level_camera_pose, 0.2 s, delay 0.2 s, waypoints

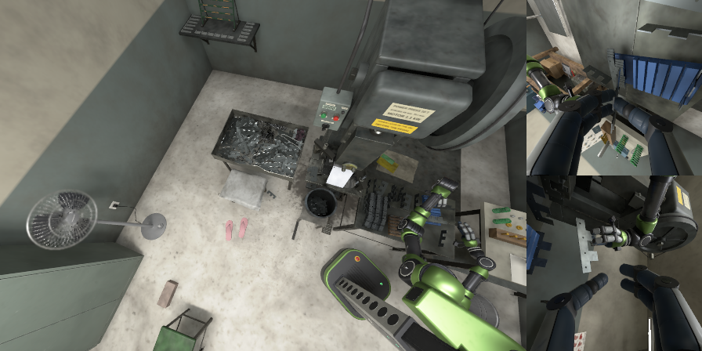R 1175 1279 78, -33 -28 90, -32 -87 -38, 16, tips 0 -17 145, 12 16 147, -12 16 146. L 1102 1302 211, 28 72 -63, 38 52 77, 0, tips 0 6 144, 12 -6 145, -12 -6 146. Base. Camera 2167, -8 94 33, 100 9 0
R794820269467472590468413462016t500500500i500500500m500500500 L775826303528572437538552577000t500500500i500500500m500500500 B500500500

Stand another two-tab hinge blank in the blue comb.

R800828266481495598480402491016t500501499 L783837312520591464525530592000t500477486i500519490m500522488
